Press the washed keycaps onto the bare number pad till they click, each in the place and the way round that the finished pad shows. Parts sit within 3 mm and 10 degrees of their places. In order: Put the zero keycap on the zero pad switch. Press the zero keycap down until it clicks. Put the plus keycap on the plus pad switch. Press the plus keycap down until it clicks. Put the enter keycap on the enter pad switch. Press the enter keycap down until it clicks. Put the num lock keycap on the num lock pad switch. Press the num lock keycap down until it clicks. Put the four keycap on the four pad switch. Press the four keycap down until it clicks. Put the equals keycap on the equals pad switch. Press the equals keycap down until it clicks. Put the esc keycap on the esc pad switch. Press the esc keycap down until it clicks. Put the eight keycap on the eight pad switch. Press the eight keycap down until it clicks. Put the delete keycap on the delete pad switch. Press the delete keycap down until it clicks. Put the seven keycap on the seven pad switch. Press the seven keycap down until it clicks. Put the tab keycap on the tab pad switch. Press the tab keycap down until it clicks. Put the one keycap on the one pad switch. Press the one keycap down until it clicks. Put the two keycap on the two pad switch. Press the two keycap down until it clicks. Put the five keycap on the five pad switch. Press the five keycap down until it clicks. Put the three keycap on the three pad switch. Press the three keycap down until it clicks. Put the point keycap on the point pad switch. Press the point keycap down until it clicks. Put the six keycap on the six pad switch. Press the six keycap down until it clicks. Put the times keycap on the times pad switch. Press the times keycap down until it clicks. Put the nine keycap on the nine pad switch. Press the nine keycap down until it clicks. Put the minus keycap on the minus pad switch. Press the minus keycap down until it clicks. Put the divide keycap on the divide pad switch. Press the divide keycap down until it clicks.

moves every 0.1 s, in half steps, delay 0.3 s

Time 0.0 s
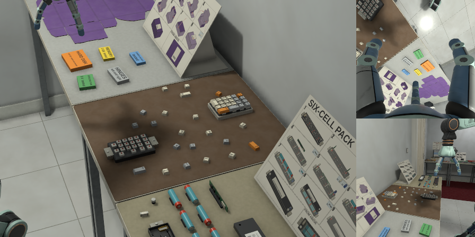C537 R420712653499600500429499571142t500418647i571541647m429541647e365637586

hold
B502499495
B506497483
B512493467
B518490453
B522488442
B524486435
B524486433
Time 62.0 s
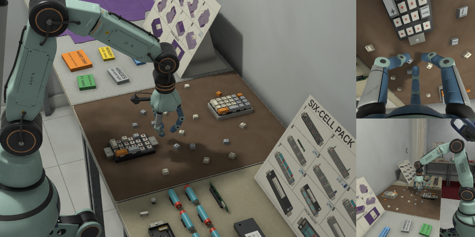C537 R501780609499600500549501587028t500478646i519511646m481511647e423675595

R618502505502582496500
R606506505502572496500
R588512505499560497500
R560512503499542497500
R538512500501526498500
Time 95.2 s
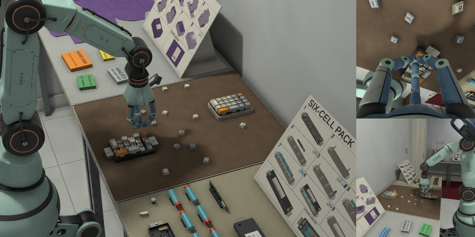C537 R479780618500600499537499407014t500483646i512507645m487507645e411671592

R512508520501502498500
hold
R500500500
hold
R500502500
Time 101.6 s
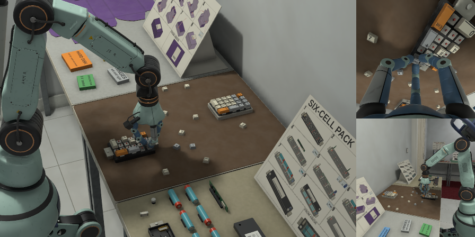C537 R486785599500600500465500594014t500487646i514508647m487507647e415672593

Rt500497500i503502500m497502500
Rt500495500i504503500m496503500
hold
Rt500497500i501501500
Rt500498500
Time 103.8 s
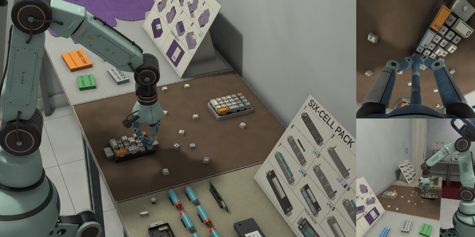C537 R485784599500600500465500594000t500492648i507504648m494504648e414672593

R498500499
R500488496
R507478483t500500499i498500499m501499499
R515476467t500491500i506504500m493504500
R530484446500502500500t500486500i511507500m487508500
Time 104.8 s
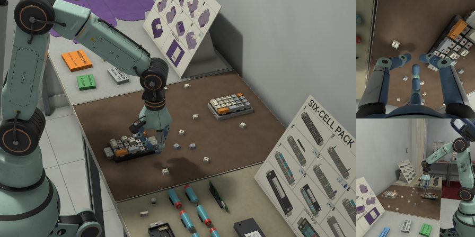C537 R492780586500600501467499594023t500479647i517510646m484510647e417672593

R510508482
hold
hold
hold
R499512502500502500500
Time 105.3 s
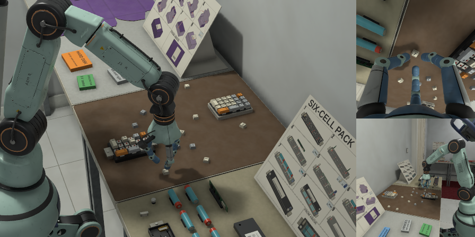C537 R498783575500600500467500595028t500478647i519511647m481511647e425675591

R502524501500504500500
R504530502
R502532501
R500528500
R500520500t500501500m501499500
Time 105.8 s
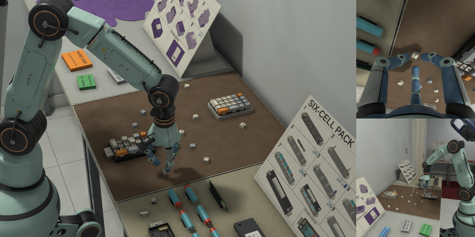C537 R498786575500600500469500595028t500478647i519511647m481511647e427675591

R500512500t500504498i495497498m505497498
Rt500505500i496498500m504497500
R500502500t500505500i496498500m504498500
Ri498498501m503498501
Rt500505500i497498500m504498500
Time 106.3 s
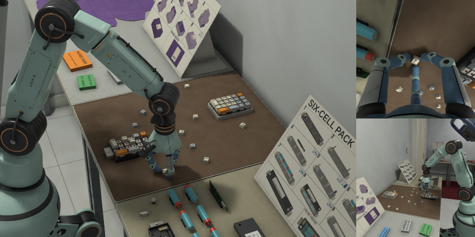C537 R498792575500600500469500595024t500480646i517510646m483510646e430677590

Rt500505500i496498500m504498500
Rt500505500i499500500m501500500
Rt500502499i496498498m505497498
Rt500503497i494496496m507496496
hold
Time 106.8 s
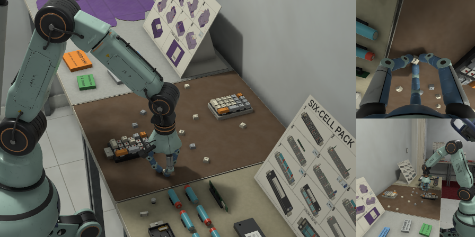C537 R498792575500600500469500595016t500486647i514508647m486508647e430677590

Ri494497497
Ri495498498
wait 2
R500488500
R499474502500502500500m505498498
R495460504500514500500
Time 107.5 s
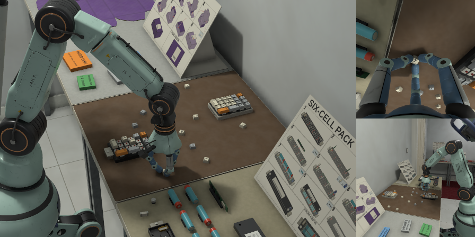C537 R498792575500600500469500595014t500485646i514507646m487507646e430677590

R493454510500528500500
R486460517500544500500
R480468523500562500500
R476482528500576500500
R474496531500584500500
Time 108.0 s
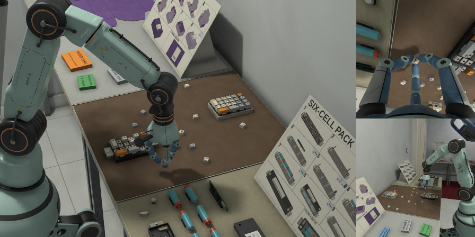C537 R497783577500600500484500599014t500485646i514508646m487507646e425675591

R473500533502590501500
R473500533503590499500
R473500533501590498500
R473502533500590500500
R473500533502590501500
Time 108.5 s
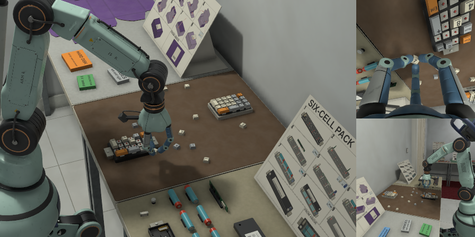C537 R490780585500600500557500582014t500485646i514508646m487507646e416672593

R473500533503590499500
R473500533501590498500
R473500533502590501500
R473500533503590499500
R473500533501588498500
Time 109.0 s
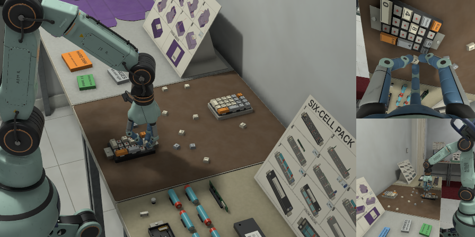C537 R482780594500600499599500510014t500485646i514508646m487507646e409671593

R473500533501590498500
R472502530502588501500
R476506528502578501500
R479512525503566499500
R486514517503548499500
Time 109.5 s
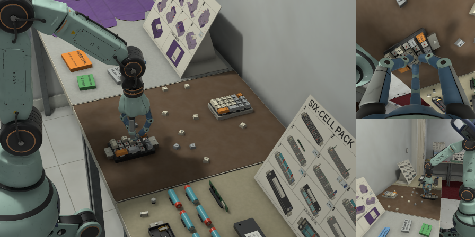C537 R475780603501600499573499431014t500485646i514508646m487507646e403670591

R492512511500530500500
R495508504500514500500
hold
R500500500t500503499i494498497m506498497
hold
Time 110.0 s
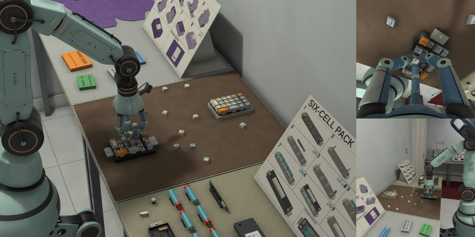C537 R470783608500600499534499406014t500485646i514508646m487507646e402670590

hold
R501502503
R501504503500498500500
R501506503
Rt500502499i495498498m504498498
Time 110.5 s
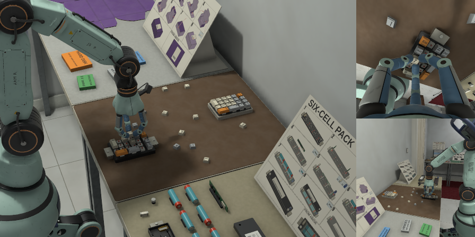C537 R470783609500600500533500406014t500485646i514508646m487507646e402670590

R500502500t500501500i498499500m501499500
Rt500499500i501501500m499501500
Rt500497500i503502500m497502500
Rt500496500
Rt500497500
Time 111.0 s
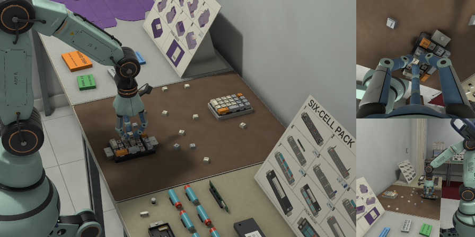C537 R470784609500600500534500406015t500485646i514508647m486508647e402670590

Rt500498500m498501500
Rt500498500
hold
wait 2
R500496500t500504500i496498500m504498500
R502492501
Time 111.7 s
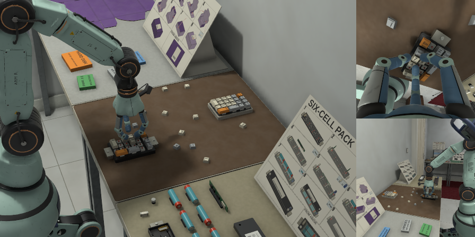C537 R470784609500600500534500406024t500480646i517510646m483510646e402670590

R502494501t500504500m504498500
R500498500t500504500i496498500m504498500
Rt500504500i496498500m504498500
Rt500504500i496498500m504498500
Rt500504500i496498500m504497500
R500502500t500504500i496498500m504497500
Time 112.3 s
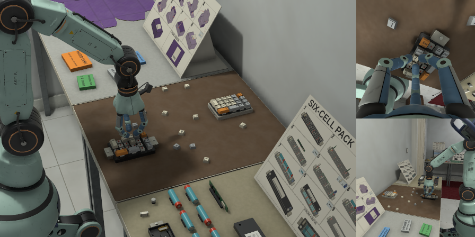C537 R470783609500600500534500406015t500484646i513508646m487508646e402670590

R500506500t500504500i496498500m504497500
R500508500500498500500t500504500i496497500m505497500
R500506500500490500500t500504500i496497500
R500506500500482500500i498499499m502499499
R502512501t500504498i494497497m506497497
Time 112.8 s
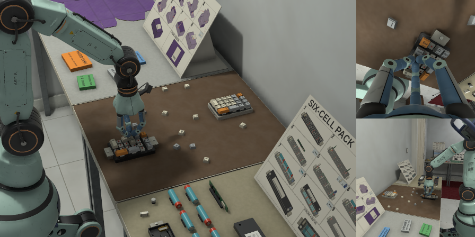C537 R470784609500600500534500406002t500491646i508505647m492504647e402670590

R500516500t500505498i494496497m507497497
R500516500500498500500m507497497
Ri494497497
hold
hold
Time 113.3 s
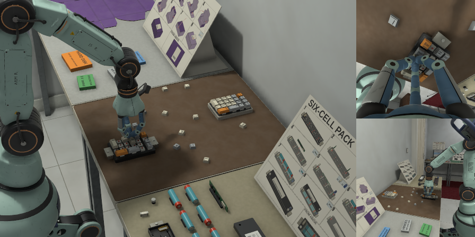C537 R470784609501600500542499409000t500492647i506504647m493503647e403670590

R499502502
R504488502
R516478500502502501500t500500498i499499498m502500498
R531476497500506500500t500492499i507504499m494504499
R555486496500510500500t500487500i512507500m488507500
R576494494500512500500t500488500i512507500m488507500
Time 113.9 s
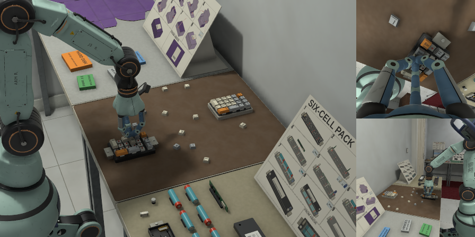C537 R471783609500600500543499410000t500492647i506504647m493503647e402670590

R593500492500514500500t500492500
R603500490500516500500
R606500489500518500500
R606502489499518497500
R593506492499514497500
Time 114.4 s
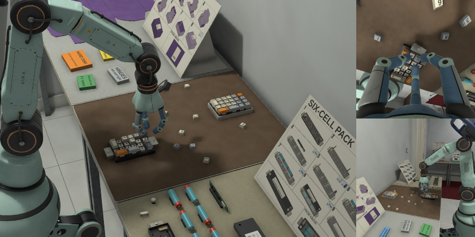C537 R488780608500600500534500406025t500479646i518510646m482510646e415672593

R578512495499512497500
R555514496499510497500
R534512496
R517506498501502498500
hold
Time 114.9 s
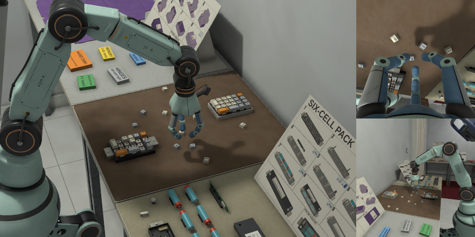C537 R514781605499600500519500402028t500478646i519511646m481511646e437680596

hold
hold
hold
R499512502
R497524501
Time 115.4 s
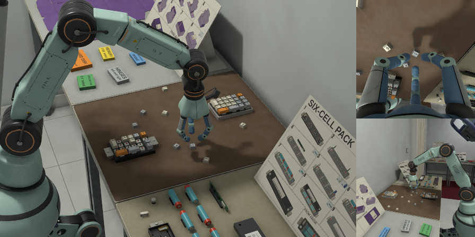C537 R519783605500600500517500401028t500478646i519511646m481511646e441682596

R498532499
R500532500
R500528500
R500520500
R500512500t500503499i496498499m504498499
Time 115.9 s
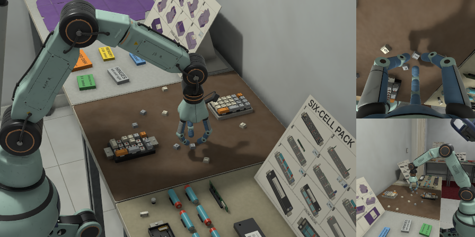C537 R519787605500600500517500401028t500478646i519511646m481511646e442683596

Rt500504500i497498500m504498500
R500502500t500504500i497498500
Rt500503501i497498501m503498501
Rt500504500i497498500m504498500
Rt500504500i496498500m504498500
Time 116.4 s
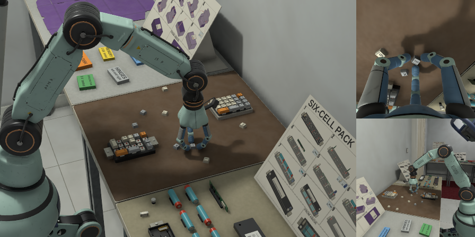C537 R519792605500600500517500401024t500480646i517510646m483510646e444685597

Rt500505500i496498500m505497500
Rt500504500i500501500m501500500
Rt500505500i500501500
Rt500502498i495497497m505498497
Rt500503497i492495496m508496496
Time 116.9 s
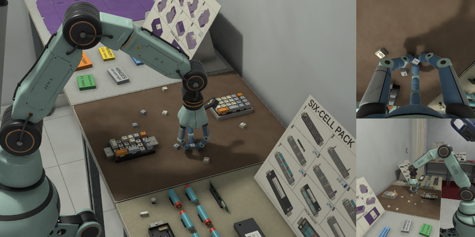C537 R519792605500600500517500401015t500486646i515508647m486508647e444685597

Rt500502498
Rt500503499m507496497
Ri493497498m507497498
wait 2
R500490500
R497476501
R477460504500496500500
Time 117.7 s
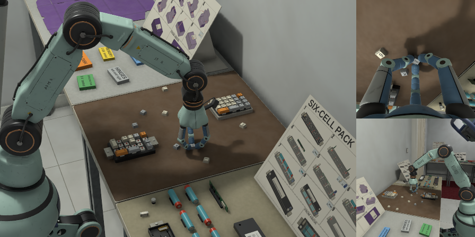C537 R519792605500600500517500401013t500487646i514507647m487507647e444685597

R451454505499492502500
R416458509500486500500
R390470510500482500500i492498497
R380488512499480502500
R389508512499480502500
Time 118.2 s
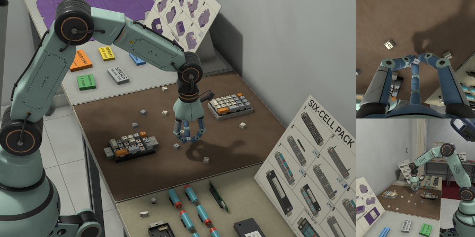C537 R513784605500600500520500402013t500487646i514507647m487507647e437680596

R416516509501486503500
R447512505501492503500
R476508503
R493504501499498502500
hold
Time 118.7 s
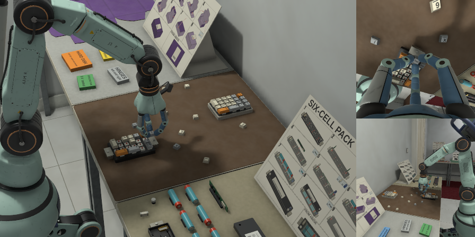C537 R485782608501600500536500407013t500487646i513507647m487507647e413672593

hold
R499502502502498501500
R499504502502496501500m508498497
R500504500500498500500
Rt500502499i494498497m506499497
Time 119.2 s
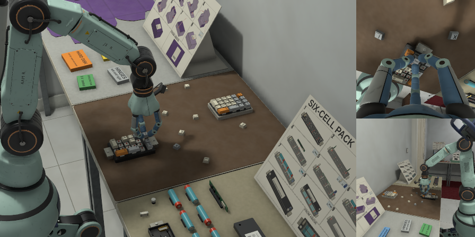C537 R482783609500600499538500407013t500487646i513507647m487507647e412671593

R500502500t500501500i498499499m502499499
Rt500499500i501501500m499500500
Rt500497500i503502500m497501500
Rt500495500i504503500m496503500
Rt500494500i504503499m496503499
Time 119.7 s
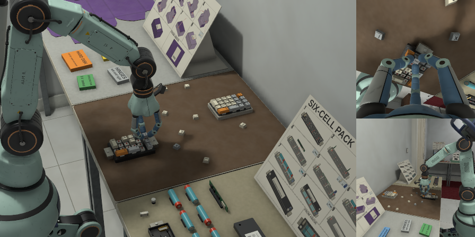C537 R482784609500600500539500408013t500487646i514507647m487507647e412671593

Rt500495500i502502499
Ri501500500m499501500
hold
hold
R503494499t500504500i495497500m505498500
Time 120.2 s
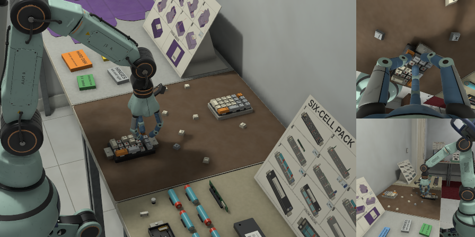C537 R482784609500600500539500408024t500481646i518510647m482510647e412671593

R504490497m505497500
Rt500504500i494497499m505497499
Rt500504500i494497499m505497499
Rt500504501m505497500
Rt500504500i496498500
Rt500505500i496498500m504498500
